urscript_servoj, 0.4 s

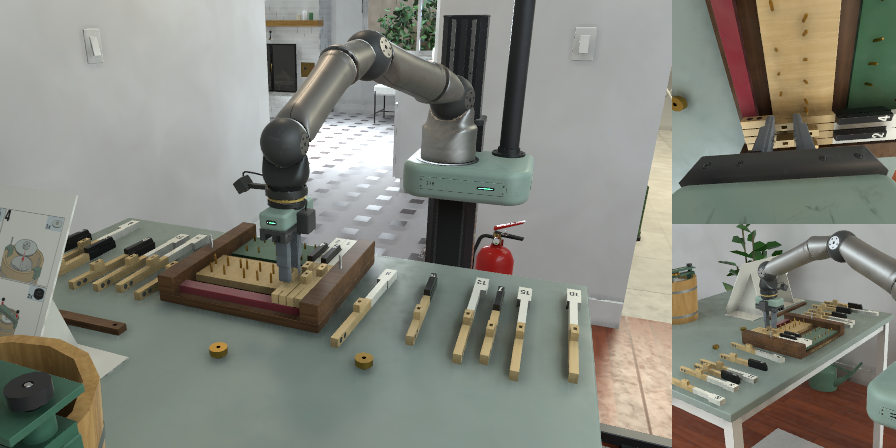R joints 22 66 24 52 -24 66 -91, 723 -147 64, 0 1 -100, -100 2 0, 25. Torso joints 492. Base. Camera 1496 235 464, -88 -34 -34, -36 93 0
servoj([0.3870, 1.1600, 0.4202, 0.9001, -0.4156, 1.1530, -1.5876])
rq_move(197)
set_torso([0.492])
set_base([0.000, 0.000, 0.0000])

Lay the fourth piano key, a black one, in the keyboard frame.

servoj([0.3872, 1.1606, 0.4200, 0.9010, -0.4157, 1.1516, -1.5875])
rq_move(167)
set_base([0.000, 0.000, 0.0001])
